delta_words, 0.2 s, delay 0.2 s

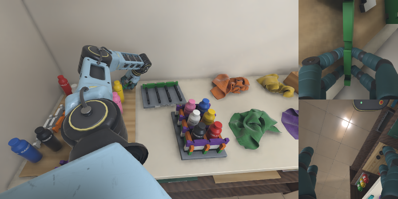R 422 290 -181, 0 100 0, -47 0 88, 112, tips 19 -66 131, 19 66 131, -19 66 131, -19 -66 131. L -145 538 675, -52 83 20, -73 -55 40, 5, tips 18 10 130, 19 -11 130, -19 -11 130, -19 10 131. Base. Head 62 45. Camera 1453, 0 70 71, 100 0 0

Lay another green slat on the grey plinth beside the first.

R right 0 tipaway 0 L left 3 up 10 away 2 tipaway 0 close 5t500472481i500540467m500541466r500459466 B500500500
